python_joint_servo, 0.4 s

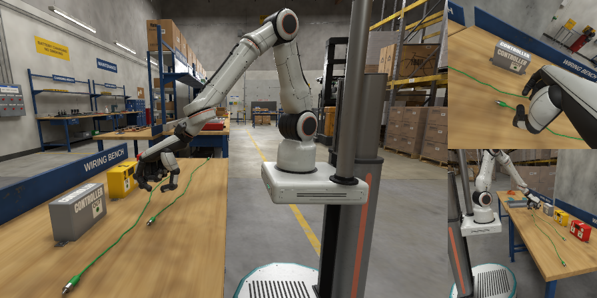R joints -27 12 127 -72 21 97, 566 223 83, 2 15 -99, 98 -20 -1, 15, tips 24 41 155, 25 93 157, 9 62 105, -14 57 94, -30 56 85. Torso joints 533. Base. Camera 333 902 362, 2 -98 -20, -100 -2 0
arm.servo_j([-0.480, 0.204, 2.215, -1.255, 0.362, 1.699])
arm.gripper.move(0.015)
arm.move_thumb(0.024, 0.041, 0.155)
arm.move_index(0.025, 0.093, 0.157)
arm.move_middle(0.009, 0.062, 0.105)
arm.move_ring(-0.014, 0.057, 0.094)
arm.move_little(-0.030, 0.056, 0.085)
torso.move(0.533)
base.move(0.000, 0.000, 0.000)

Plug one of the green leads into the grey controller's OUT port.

arm.servo_j([-0.543, 0.341, 2.181, -1.564, 0.373, 2.072])
arm.move_thumb(0.025, 0.041, 0.155)
arm.move_index(0.025, 0.093, 0.156)
arm.move_ring(-0.015, 0.057, 0.094)
